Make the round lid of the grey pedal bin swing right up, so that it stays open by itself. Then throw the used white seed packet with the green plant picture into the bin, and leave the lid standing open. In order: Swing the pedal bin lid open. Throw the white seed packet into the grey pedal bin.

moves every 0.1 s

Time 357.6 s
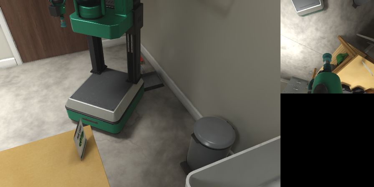C541 R423600463500600500592500462040e422561486

hold
R504503500
R511508499501501499500
R519514499502501498500
R526520498502502497500
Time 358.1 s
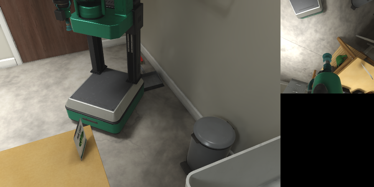C541 R427603463501600502592499461040e426564486

R532525498502502496500
R538529498503503496500
R541531498504503495500
R542531498504503494500
R541530498504504494500
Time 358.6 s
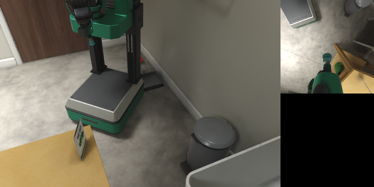C541 R450621462511599508589494455040e440578482

R542531498505504494500
R542531497505504493500
R541531497505505493500
R540530498505505493500
R541531498505504493500
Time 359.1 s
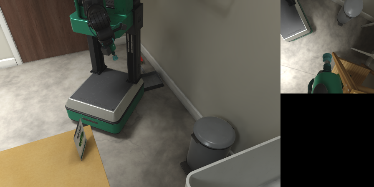C541 R471636461523596516584489447040e454594478

R542531498505504492500
R542531498505505492500
R542531498506505492500
R542531498506505493500
R542531498505505493500
